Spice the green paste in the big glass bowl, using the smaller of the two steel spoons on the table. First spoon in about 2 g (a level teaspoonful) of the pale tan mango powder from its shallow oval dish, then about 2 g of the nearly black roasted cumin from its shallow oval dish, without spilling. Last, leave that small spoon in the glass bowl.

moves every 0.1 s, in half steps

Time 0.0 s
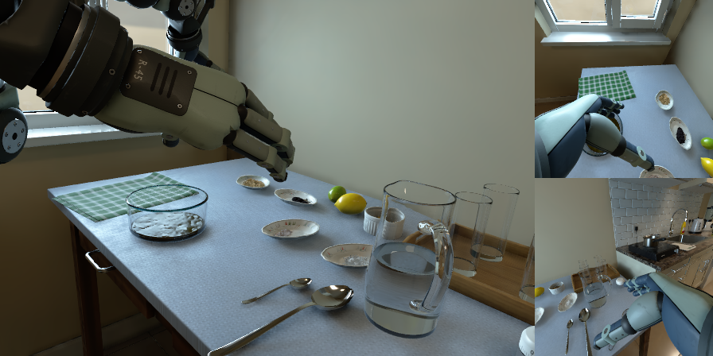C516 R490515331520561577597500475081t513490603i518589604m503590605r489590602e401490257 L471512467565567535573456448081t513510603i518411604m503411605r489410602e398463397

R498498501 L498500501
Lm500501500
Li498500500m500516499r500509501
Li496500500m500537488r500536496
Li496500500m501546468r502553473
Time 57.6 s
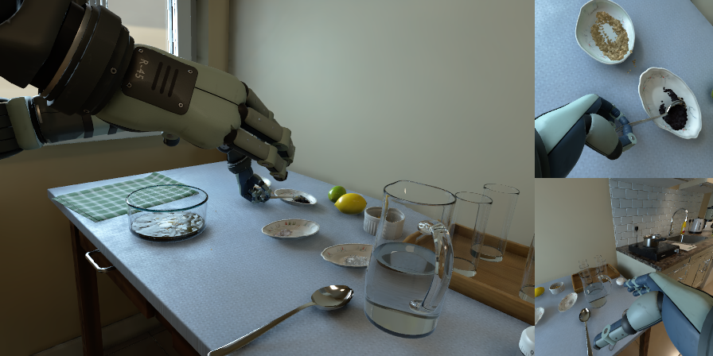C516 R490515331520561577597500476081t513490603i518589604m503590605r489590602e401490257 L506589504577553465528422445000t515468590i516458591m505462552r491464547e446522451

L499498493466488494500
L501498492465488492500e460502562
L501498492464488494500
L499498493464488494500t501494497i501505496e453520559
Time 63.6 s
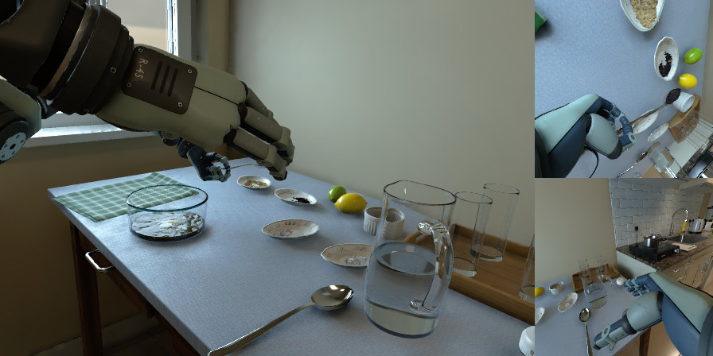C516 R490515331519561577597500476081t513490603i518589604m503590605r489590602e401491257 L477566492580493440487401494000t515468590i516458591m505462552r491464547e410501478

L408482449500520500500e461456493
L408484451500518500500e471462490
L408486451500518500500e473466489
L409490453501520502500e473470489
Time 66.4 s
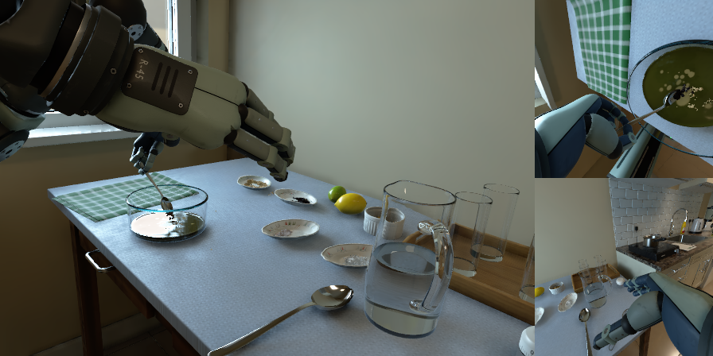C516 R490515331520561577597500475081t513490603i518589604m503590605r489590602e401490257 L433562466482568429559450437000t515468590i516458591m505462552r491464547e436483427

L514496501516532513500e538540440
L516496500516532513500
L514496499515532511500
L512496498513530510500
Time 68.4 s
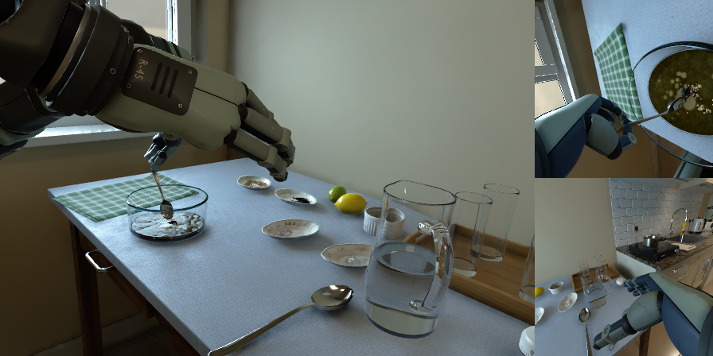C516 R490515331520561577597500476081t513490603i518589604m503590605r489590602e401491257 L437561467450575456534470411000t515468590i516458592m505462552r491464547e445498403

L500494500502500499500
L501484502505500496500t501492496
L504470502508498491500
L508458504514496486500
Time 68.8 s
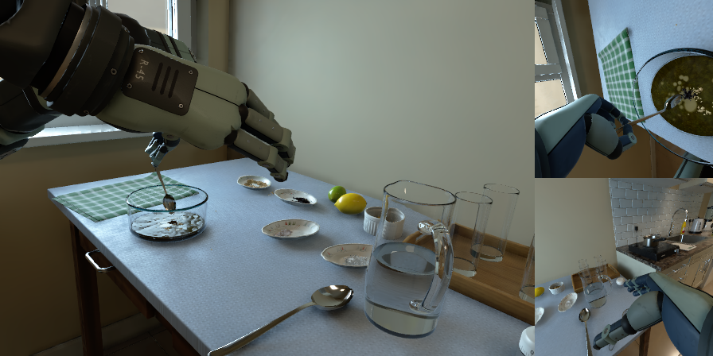C516 R490515331520561577597500476081t513490603i518589604m503590605r489590602e401491257 L438557467454579459533472410000t515468590i516458591m505462552r491464547e444496401

L514450507519494482500
L518448509522494479500
L526458512523494478500
L534474519526492478500e493498482
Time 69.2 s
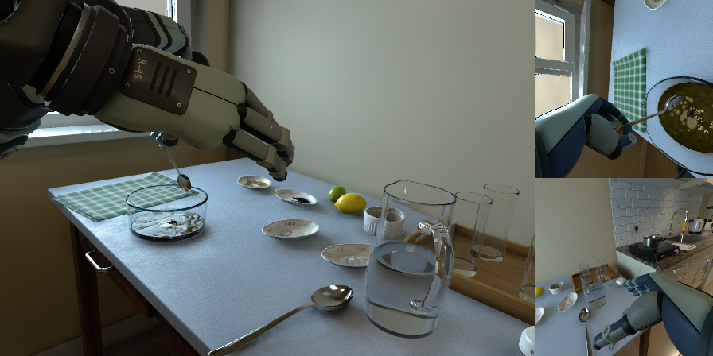C516 R490515331520561577597500476081t513490603i518589604m503590605r489590602e401491257 L444548469469591471534482408000t515468590i516458591m505462552r491464547e439491396

L544488526526492478500e502506493
L552500532523494478500e507508502
L556508537520494481500
L560512541519494482500
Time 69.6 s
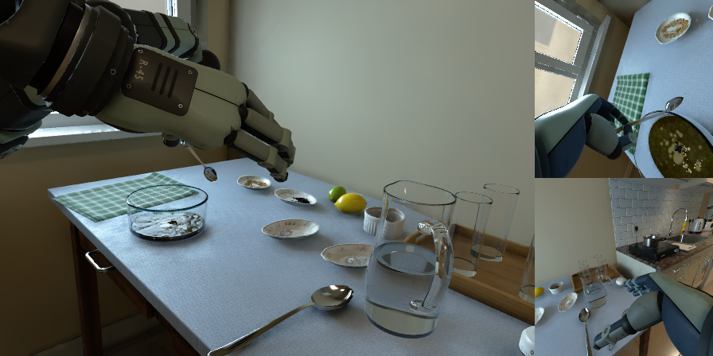C516 R490515331520561577597500476081t513490603i518589604m503590605r489590602e401490257 L456548477485598486537493407000t515468590i516458591m505462552r491464547e440492396

L563518544520496483500
L563522544520496483500
L564524543519496482500t501491495i502508494
L565526545519496482500t501490495i502509494
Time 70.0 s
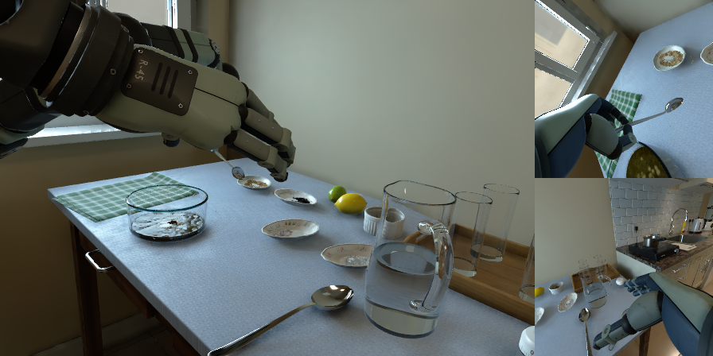C516 R490515331520561577597500475081t513490603i518589604m503590605r489590602e401490257 L471553486497600500540501408000t515468590i516458591m505462552r491464547e444496402

L567530546519496482500t501490494
L567534546519494482500t501489494i502510493
L565538545520494483500
L564542543520496483500t502489494
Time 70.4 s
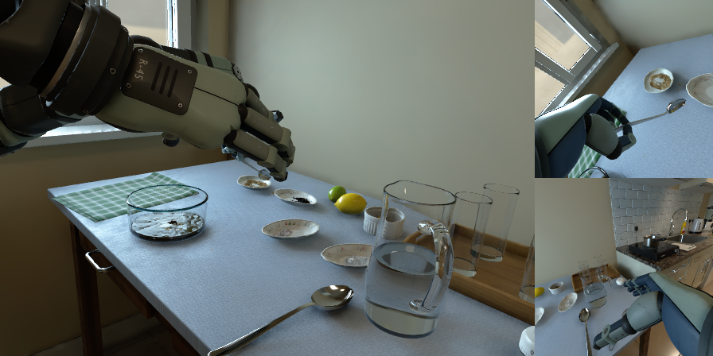C516 R490515331520561577597500475081t513490603i518589604m503590605r489590602e401490257 L486561496509599514544508411000t515468590i516458592m505462552r491464547e449503409

L563548542520496481500
L560554538523494478500
L554556534523494478500
L543554527520496481500
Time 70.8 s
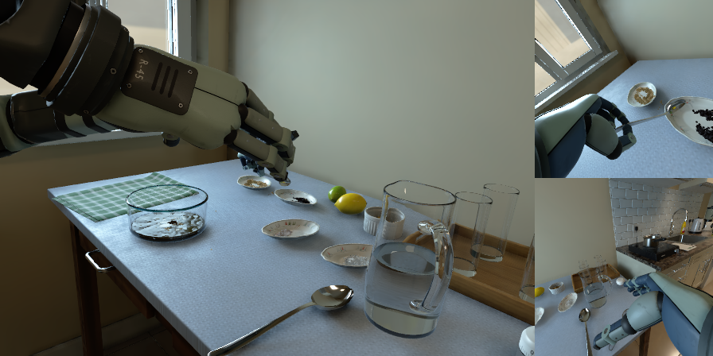C516 R490515331520561577597500475081t513490603i518589604m503590605r489590602e401490257 L500573505523593529549515414000t515468590i516458592m505462552r491464547e453515415

L529544520516496484500
L517530512512498490500e506546511
L508516504508498494500
L503506500
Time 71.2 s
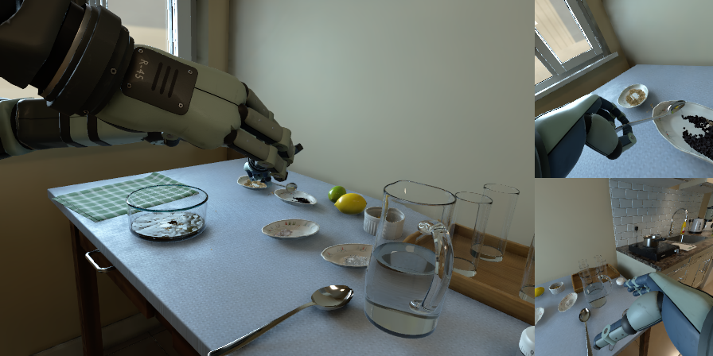C516 R490515331520561577597500476081t513490603i518589604m503590605r489590602e401490257 L504579507528589536552518416000t515468590i516458592m505462552r491464547e455524417

hold
Lt502491495i502509494
Lt501493496i501507495
L496504501503504497500
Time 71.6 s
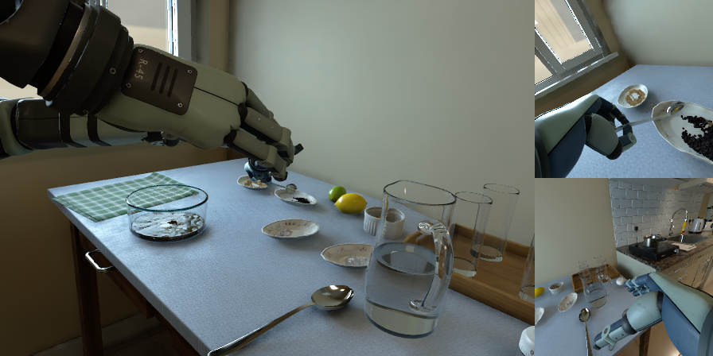C516 R490515331520561577597500476081t513490603i518589604m503590605r489590602e401490257 L504579507528589537552518417000t515468590i516458592m505462552r491464547e455524417

L494518499506508495500
L495530497509510492500
L497536497511512491500
L502530490508510494500
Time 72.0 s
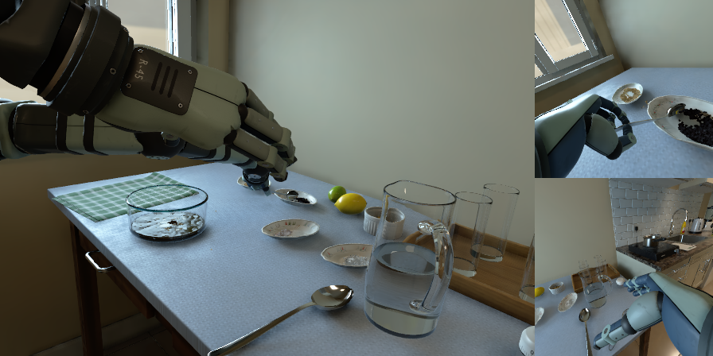C516 R490515331520561577597500476081t513490603i518589604m503590605r489590602e401490257 L504585507535585539547520414000t515468590i517458591m505462552r491464547e455529413

L509516482505504496500
L515504477
L517500476
L517498476t502492496i501508495
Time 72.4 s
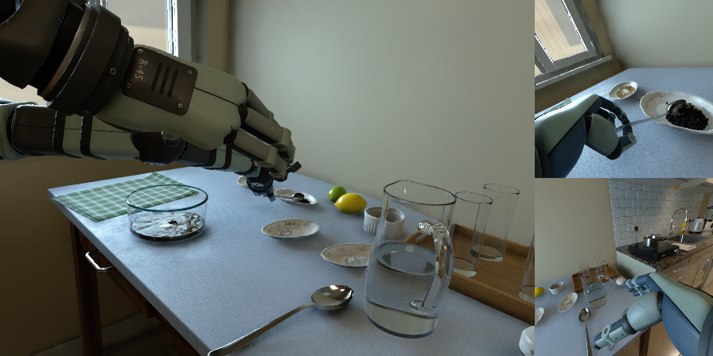C516 R490515331520561577597500476081t513490603i518589604m503590605r489590602e401490257 L507587502537583541546521414000t515468590i517458591m505462552r491464547e455531410

L517498473i501508494
L515498477495498497500t501491495
L510500484488496492500
L505500491480494485500
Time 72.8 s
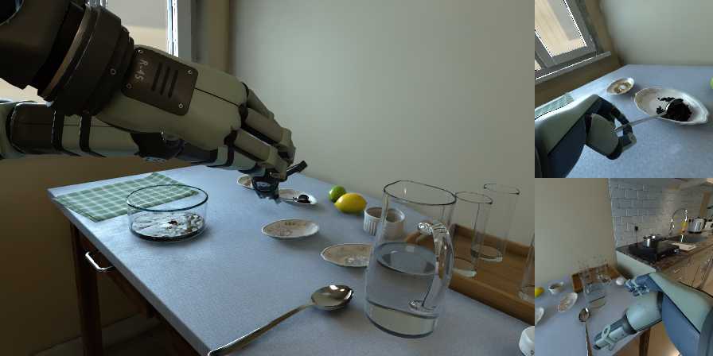C516 R490515331520561577597500476081t513490603i518589604m503590605r489590602e401490257 L511587497540584536548515414000t515468590i516458591m505462552r491464547e455529409

L501500494473492480500t501493497i501507496
L497500497469492479500t501495498i501505497
L497500497469492479500
L500500497471492477500e497472534
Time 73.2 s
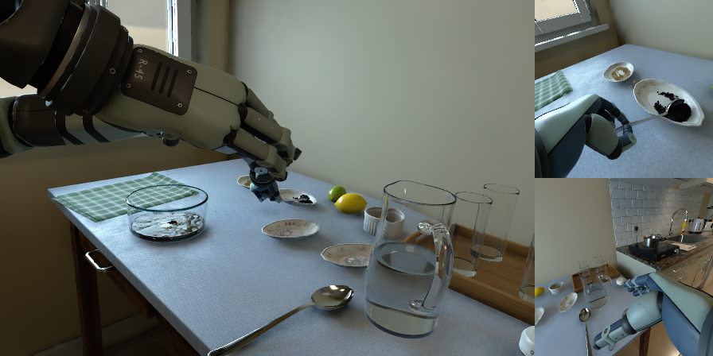C516 R490515331520561577597500476081t513490603i518589604m503590605r489590602e401490257 L511588496550584523553491416000t515468591i516458592m505462552r491464547e454520415

L500500497471492477500
L499502496471492477500
L499502496471490477500
L499502496471490477500t501494497
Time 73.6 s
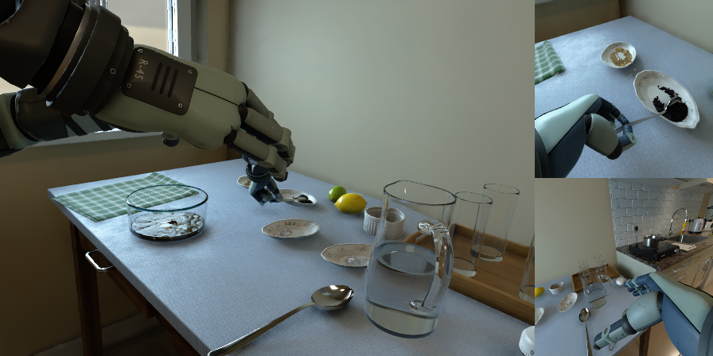C516 R490515331520561577597500476081t513490603i518589604m503590605r489590602e401490257 L512588495564577508555462426000t515468591i516458591m505462552r491464547e453514422

L499500498471492477500
L500502497472492476500i501506496
L499502496472490476500
L499500496472490476500
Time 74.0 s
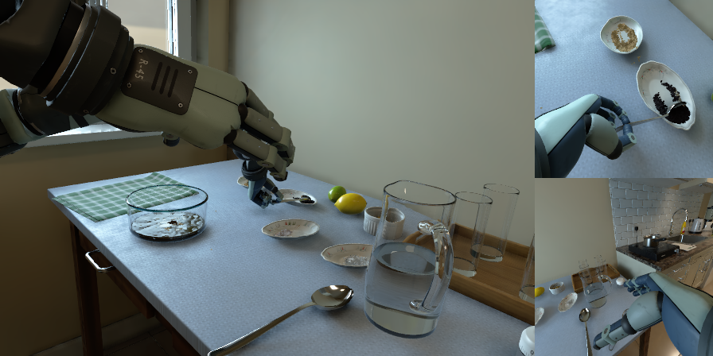C516 R490515331520561577597500476081t513490603i518589604m503590605r489590602e401490257 L513588494575567498551441438000t515468591i518458591m505462552r491464547e450508431

L501500494471492477500t501493497i500507496
L501500494471492477500t501493496
L502500496471490477500i500507495
L500500497472488479500
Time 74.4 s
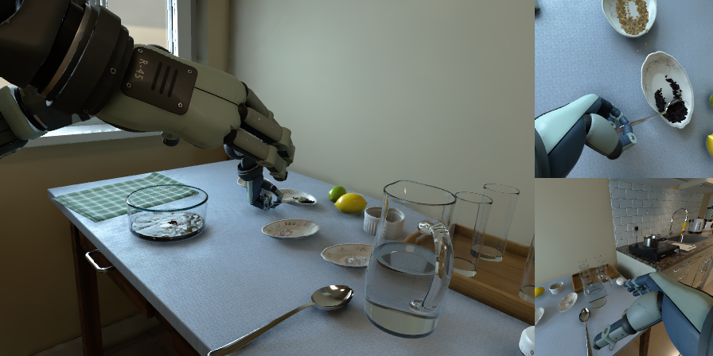C516 R490515331520561577597500476081t513490603i518589604m503590605r489590602e401490257 L514588493586550490542419459000t515468590i517458592m505462552r491464547e446505441

L500498497472488479500
L501496494471490480500
L501496494471490480500t501492496e474500553
L502496496471490477500
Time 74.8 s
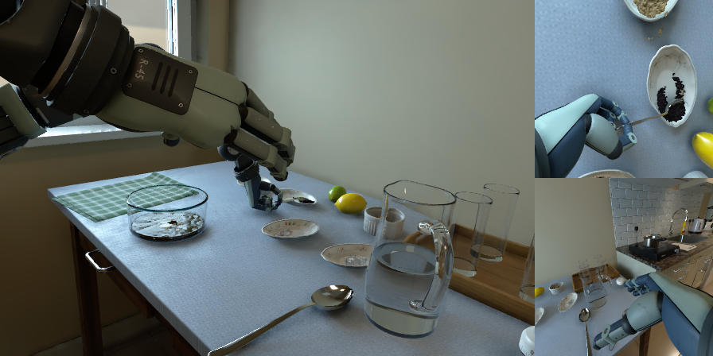C516 R490515331520561577597500476081t513490603i518589604m503590605r489590602e401490257 L515587492593534489532407481000t516468590i517458591m505462552r491464547e441504451

L500494497471488477500i501508495
L500492497472490479500e468508550
L500490497471490477500t501491495e465510549
L499488498472490476500e467512545
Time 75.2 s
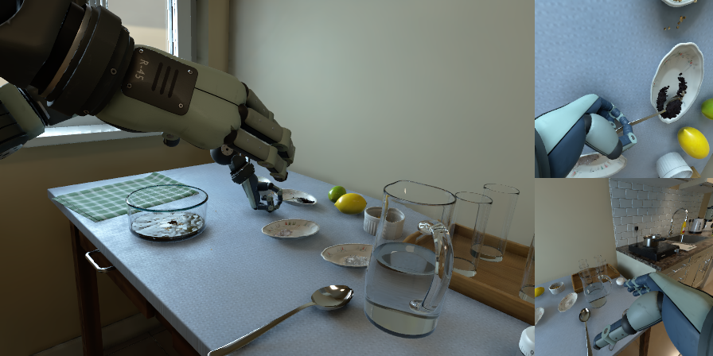C516 R490515331520561577597500476081t513490603i518589604m503590605r489590602e401490257 L515585492598516491517401504000t515468590i516458591m505462552r491464547e434505461

L496484498477492475500
L493480501489494478500
L490474503503496482500
L488468505517500483500
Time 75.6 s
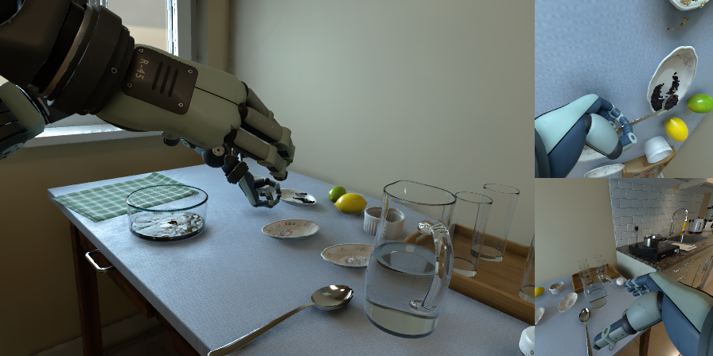C516 R490515331520561577597500476081t513490603i518589604m503590605r489590602e401490257 L514581493600501494501400509000t515468590i516458591m505462552r491464547e430505467

L488468507526502484500
L488470510525502487500
L489476509519500492500
L493484504512500495500
